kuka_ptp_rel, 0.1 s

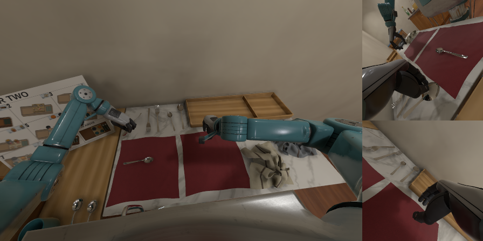R joints 57 49 -79 134 22 -88 82, 401 -165 928, 0 0 -100, 100 -1 0, 30, tips 15 24 124, 21 69 126, 4 69 125. L joints 43 26 -24 77 74 -99 -83, 481 207 906, 5 -1 -100, 27 96 0, 0, tips 15 -43 122, 21 -54 124, 4 -55 124. Torso joints 354. Base. Camera 127 -9 1402, 60 -8 -79, -13 -99 0

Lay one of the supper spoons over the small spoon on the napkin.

R: GRIP(29.8)
L: PTP_REL {A1 -0.02, A2 0.03, A3 0.02, A4 0.09, A5 0.03, A6 -0.03, A7 0.05}
